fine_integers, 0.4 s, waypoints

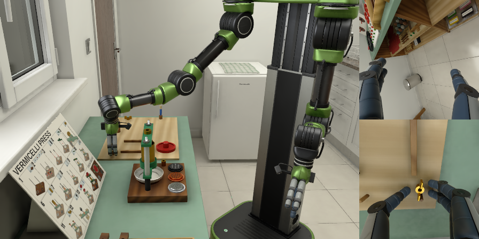R 664 -402 29, 3 4 -100, 56 83 5, 35, tips 0 -26 146, 12 26 147, -12 25 146. L 473 364 54, 67 24 -70, -66 -24 -71, 126, tips 0 75 145, 12 -74 147, -12 -74 147. Base. Camera 1292 731 683, -62 -69 -37, -74 67 1
66391,-40242,2870,9133,29897,756,3492,0,-2617,14557,1152,2630,14676,-1152,2541,14623,47278,36408,5363,-19853,13971,-5818,12610,0,7511,14547,1152,-7403,14656,-1152,-7393,14656,0,0,0

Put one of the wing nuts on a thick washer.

66075,-40254,2766,9143,29919,744,3602,0,-2721,14546,1152,2611,14621,-1151,2577,14632,47315,36415,5365,-19852,13969,-5819,12610,0,7511,14547,1151,-7407,14655,-1152,-7444,14680,-28,-7,10
